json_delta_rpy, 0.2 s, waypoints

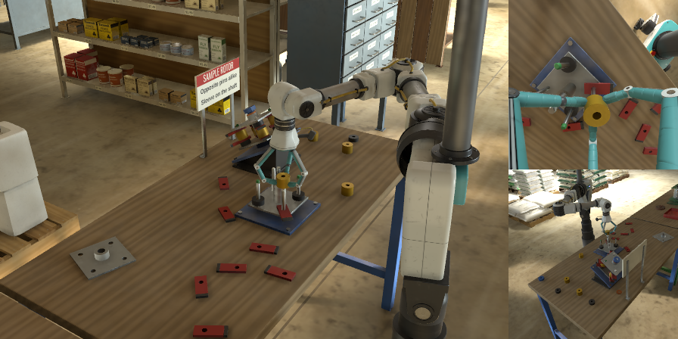R 431 -372 118, 0 0 -100, 0 100 0, 32, tips 0 -18 165, 21 12 167, -22 12 167. Base. Camera 44 1062 988, 28 -83 -48, -95 -31 -1

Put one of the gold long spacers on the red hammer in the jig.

{"arm": {"position": {"x": 0.0, "y": 0.0, "z": -4.0}, "rotation": {"roll": 0.2, "pitch": -0.1, "yaw": 0.0}, "grip": 0.10, "thumb": {"thumb_x": 0.0, "thumb_y": 11.6, "thumb_z": -5.7}, "index": {"index_x": -19.9, "index_y": -9.8, "index_z": -11.9}, "middle": {"middle_x": 21.5, "middle_y": -10.6, "middle_z": -12.4}}}
